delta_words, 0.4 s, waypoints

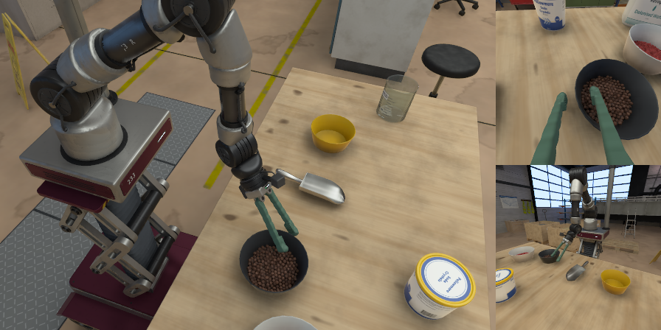R 99 765 442, 47 74 -48, -50 -23 -84, 48. Camera 811, 0 75 67, 100 0 0

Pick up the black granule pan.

R right 1 away 1 close 48
